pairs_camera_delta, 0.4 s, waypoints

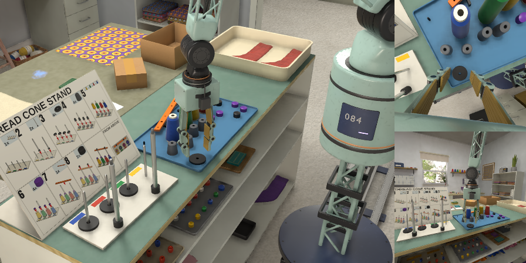R -2 47 1540, -1 84 54, 89 -25 39, 67. Base. Camera 931, 1 -84 -54

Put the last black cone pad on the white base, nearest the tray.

position x=+0 y=+22 z=+14 | base forward=+0 left=+0 turn_left=+0.0
